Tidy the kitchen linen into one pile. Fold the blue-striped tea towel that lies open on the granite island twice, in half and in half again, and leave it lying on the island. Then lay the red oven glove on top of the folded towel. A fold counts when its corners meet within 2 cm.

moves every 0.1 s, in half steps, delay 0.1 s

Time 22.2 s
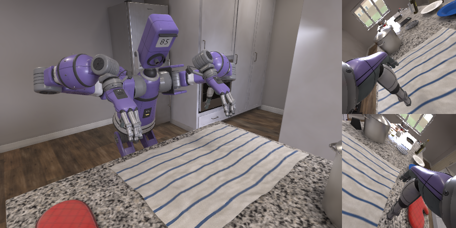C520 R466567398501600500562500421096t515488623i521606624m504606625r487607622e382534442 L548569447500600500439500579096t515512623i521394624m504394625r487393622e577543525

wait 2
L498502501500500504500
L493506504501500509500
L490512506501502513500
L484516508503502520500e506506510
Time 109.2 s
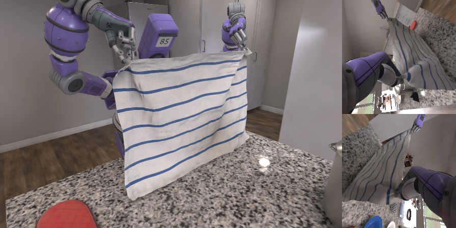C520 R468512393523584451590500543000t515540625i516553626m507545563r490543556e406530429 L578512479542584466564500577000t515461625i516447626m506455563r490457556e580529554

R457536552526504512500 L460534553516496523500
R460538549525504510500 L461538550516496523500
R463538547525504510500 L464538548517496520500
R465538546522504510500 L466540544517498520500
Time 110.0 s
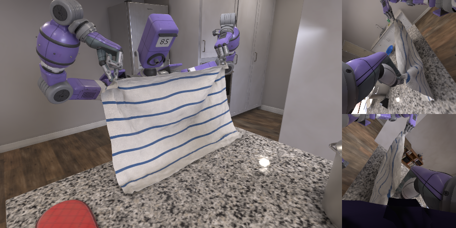C520 R452529414508598480592500538000t515540625i516553626m507545563r490543556e392540433 L562529500517598487560500580000t515461625i516447626m506455563r490457556e583538567

R468540539521502508500 L470540540513498518500e498518542
R473534533519502507500 L473534533511498514500
R480524524513500506500 L480524524507500512500
R490512511507500503500 L491512512504500507500
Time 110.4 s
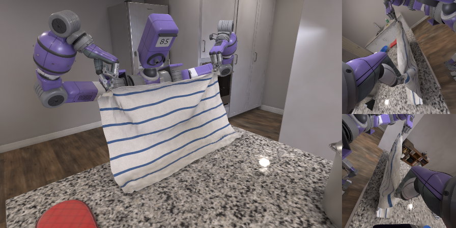C520 R447536421503600492593500538000t515540625i516553626m507545563r490543556e385544436 L556536507507600495559500581000t515461625i516447626m506455563r490457556e582542574

R497504502
R500500500 L500500500
hold
hold
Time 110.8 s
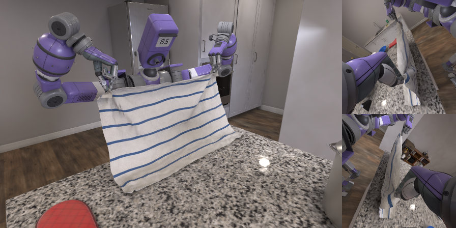C520 R446536422503600493593500537000t515540625i516553626m507545563r490543556e385545436 L556536507506600496559500581000t515461625i516447626m506455563r490457556e582542575

hold
hold
hold
hold
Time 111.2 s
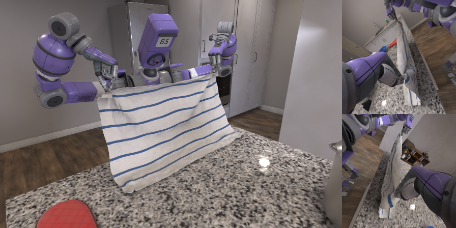C520 R446536422503600493593500537000t515540625i516553626m507545563r490543556e385545436 L556536507506600496559500581000t515461625i516447626m506455563r490457556e582542575

hold
hold
hold
hold
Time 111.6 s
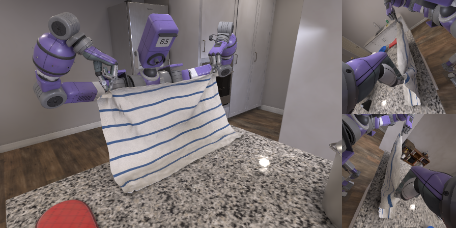C520 R446536422503600493593500537000t515540625i516553626m507545563r490543556e385545436 L556536507506600496559500581000t515461625i516447626m506455563r490457556e582542575

hold
hold
hold
hold
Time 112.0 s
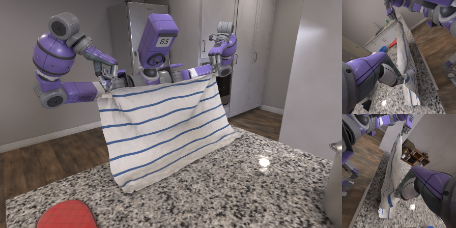C520 R446536422503600493593500537000t515540625i516553626m507545563r490543556e385545436 L556536507506600496559500581000t515461625i516447626m506455563r490457556e582542575

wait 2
R506490491497500499500 L506490491498500497500
R514480482491498496500 L514480482495500492500
R527464467484498493500e526474489 L525464468489502486500
R536450456478498490500e537466484 L534450456486502481500
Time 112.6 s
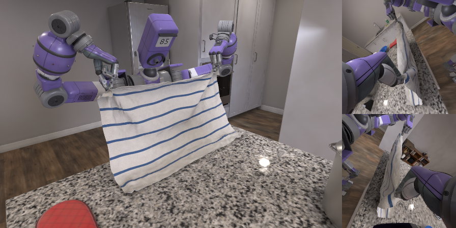C520 R448534419504599489592500538000t515540625i516553626m507545563r490543556e388542435 L558534505509599493559500581000t515461625i516447626m506455563r490457556e582540571

R541438449472498489500 L540440447482502476500
R545438444469498488500 L544438442481504474500
R547438443468496487500 L546438441481504474500
R547438443470496486500 L544438442479504473500
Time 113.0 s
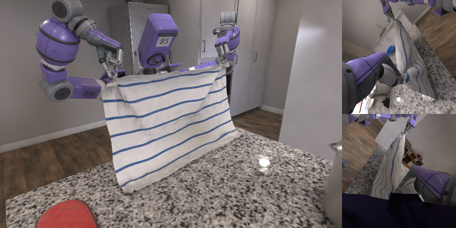C520 R457521408512595471592500539000t515540625i516553626m507545563r490543556e399534431 L567521493525595481561500579000t515461625i516447626m506455563r490457556e582533560

R545440444470496486500 L544440442479504473500
R543444445470496486500 L543444445480504475500
R543448445471494487500 L543448445480504475500e486472471
R545448444471494487500e539468502 L545448444480506475500e484474475
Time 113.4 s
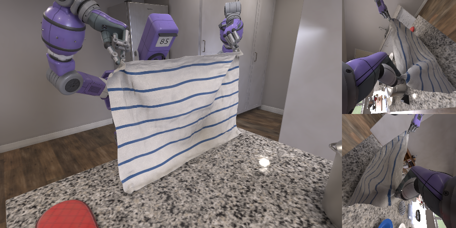C520 R467509395523585453590499543000t515540625i516553626m507545563r490543556e409527429 L577509481540586467563500577000t515461625i516447626m506455563r490457556e579527551

R543454445473494486500 L543454445481506477500
R541460449474496488500 L540460447482504478500
R538474451480498491500 L538474451484502482500
R535482454483498492500 L536484456489502486500
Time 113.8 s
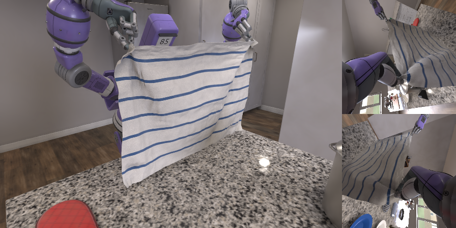C520 R476500384531574440589500546000t514540625i516553626m507545563r490543556e417522430 L586500469551574455566500575000t515461625i516447626m506455563r490457556e577523545

R535492457486498492500 L535494457491502489500
R533498458489500493500 L533496458492500491500
R529498463490500495500 L529498463492500491500
R521498470 L524500471493500493500
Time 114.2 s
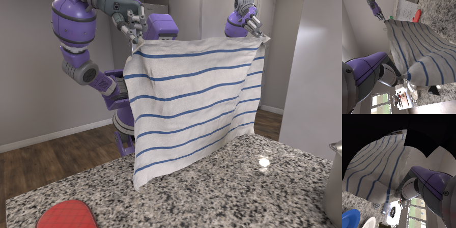C520 R483498374535566434588500547000t514540625i516553626m507545563r490543556e423521429 L593498460555567450567500574000t515461625i516447626m506455563r490457556e575523540

R512498485496500498500 L514500484
hold
R500500500
R498502501 L498502501
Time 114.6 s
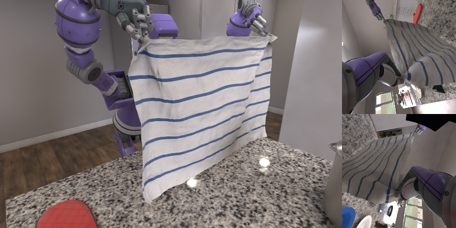C520 R486498371536564433588500547000t514540625i516553626m507545563r490543556e425520429 L595498457557564449567500574000t515461625i516447626m506455563r490457556e575523539

R498512501 L498514501
R498524501 L499526503
R496534505501502502500 L494532506501500502500
R491538512504502502500 L490536511502500503500
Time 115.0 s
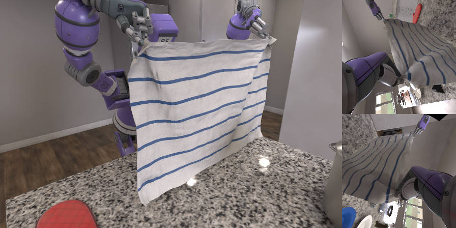C520 R485501372536564432588500547000t514540625i516553626m507545563r490543556e421525428 L595501457557564449567500574000t515461625i516447626m506455563r490457556e577527541

R480536524508500505500e460524497 L481534526507498507500e514518527
R470532535514500508500 L472532539511498514500e510510531
R464528544520502509500 L465526546515498517500
R464528548522504510500 L463528547515498517500
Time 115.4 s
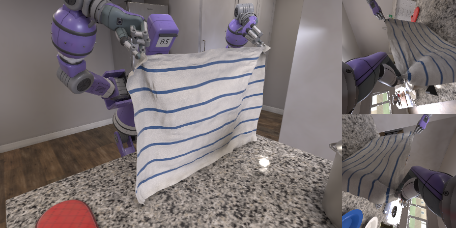C520 R481508377533570437589500546000t514540625i516553626m507545563r490543556e414529427 L590508463553570453566500575000t515461625i516447626m506455563r490457556e580530547

R461532548524504511500 L464532548516496518500
R461532548524504511500 L462532549517496520500
R461534550524504511500 L461534550518496522500
R459536551526504512500 L461536550518496522500
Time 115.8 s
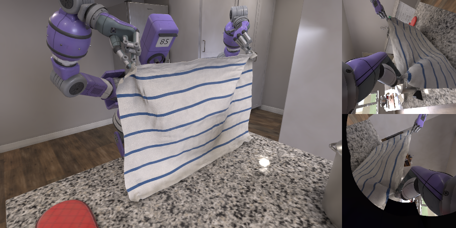C520 R473515388525581448590500543000t514540625i516553626m507545563r490543556e407533428 L582515474545581463564500577000t515461625i516447626m506455563r490457556e581532552

R461538550527504514500 L462538549519494523500
R461538548526506512500 L464538548516494523500e505514535
R464540544526504512500 L465538546516496523500e504512533
R464540544526504512500 L466540547516498523500
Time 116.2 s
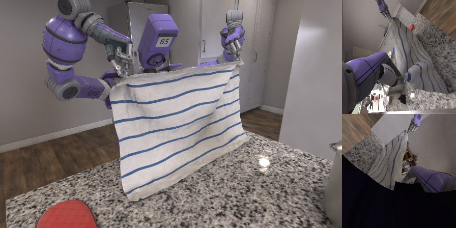C520 R464523399517591462592500540000t514540625i516553626m507545563r490543556e400537429 L574523484533591475561500579000t515461625i516447626m506455563r490457556e582536559

R465540543526504512500 L466540544518498522500
R467540542525504510500 L470540542518496522500
R472534534521502508500 L474532535514496519500
R480524524516502507500 L481524526508498514500
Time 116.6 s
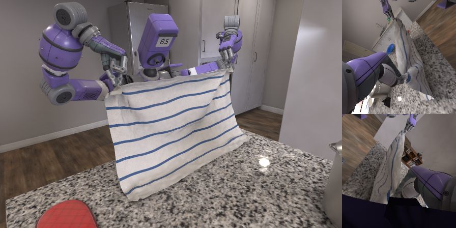C520 R457532408509597479593500538000t515540625i516553626m507545563r490543556e394541431 L567531494519597487559500581000t515461625i516447626m506455563r490457556e583540565

R490512514 L490512514504500507500
hold
hold
hold
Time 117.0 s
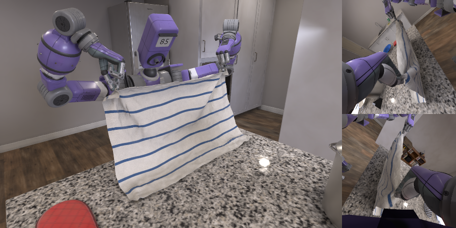C520 R455534411506598483593500537000t514540625i516553626m507545563r490543556e393542432 L565534496514598489559500581000t515461625i516447626m506455563r490457556e583541566

hold
L500500500
hold
hold
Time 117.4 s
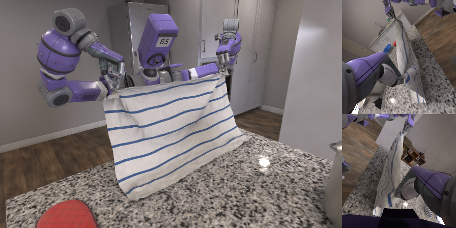C520 R455534411506598483593500537000t514540625i516553626m507545563r490543556e393542432 L565534496514598489559500581000t515461625i516447626m506455563r490457556e583541566

hold
hold
hold
hold
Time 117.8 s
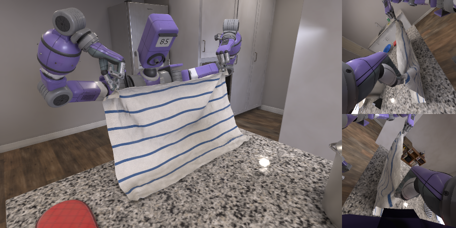C520 R455534411506598483593500537000t514540625i516553626m507545563r490543556e393542432 L565534496514598489559500581000t515461625i516447626m506455563r490457556e583541566

hold
hold
hold
hold
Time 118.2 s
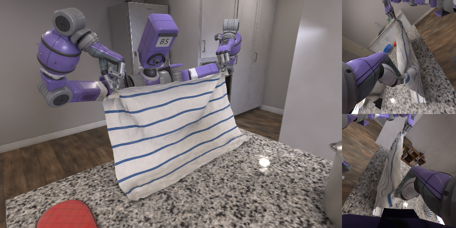C520 R455534411506598483593500537000t514540625i516553626m507545563r490543556e393542432 L565534496514598489559500581000t515461625i516447626m506455563r490457556e583541566

hold
hold
hold
R501514497502498499500e488500507 L500514500501500502500
R502532496503496501500e482510509 L502534499501502502500
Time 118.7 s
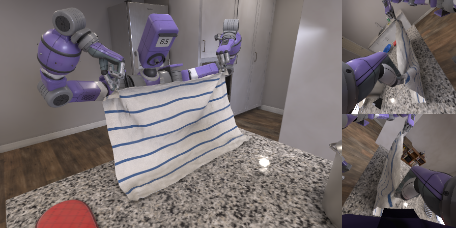C520 R455535410507598484593500538000t514540625i516553626m507545563r490543556e392542432 L565535496514598490559500581000t515461625i516447626m506455563r490457556e583541567

R504558495501494502500 L502558496501504502500
R507576493501492502500 L504576495501506502500
R506590491503492501500 L504590495501506502500
R506592491503492501500 L504592495501506502500e497532540
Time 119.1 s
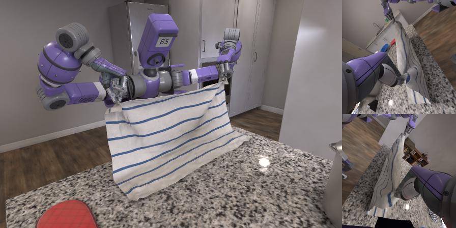C520 R456549409506599485591500542000t514540625i516553626m507545563r490543556e387548434 L565549495513599490562500579000t515461625i516447626m506455563r490457556e583548572

R510596489503492501500 L506594494504506502500
R513594487503490501500 L511594491502508503500
R518588479503490501500 L516590483502508503500
R522584475504490502500 L518584477502508503500
